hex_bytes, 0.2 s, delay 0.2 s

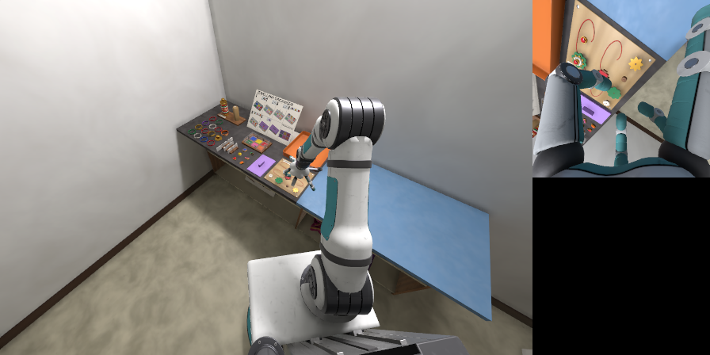R 168 778 628, -2 96 28, -86 13 -49, 54, tips 0 -35 137, 113 -37 129, 20 28 136, -20 28 136, -113 -37 129. Camera 916, 0 78 62, 100 0 0

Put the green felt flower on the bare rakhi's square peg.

68585A9007489066B7A6D800800800800800800800800800800800800800800800
